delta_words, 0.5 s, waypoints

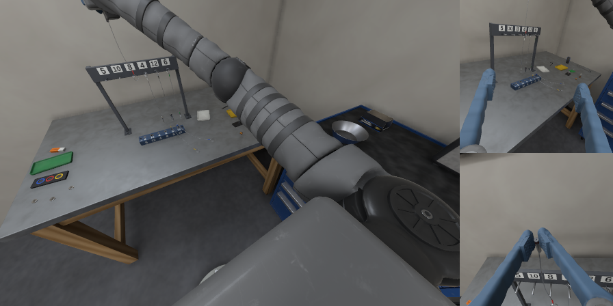R -415 37 687, -60 17 78, 79 0 61, 6. L -531 244 169, 34 9 93, 94 0 -35, 124. Camera 566, 0 73 68, 100 0 0

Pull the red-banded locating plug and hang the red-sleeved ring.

R right 0 tipnear 1 tipright 1 close 6
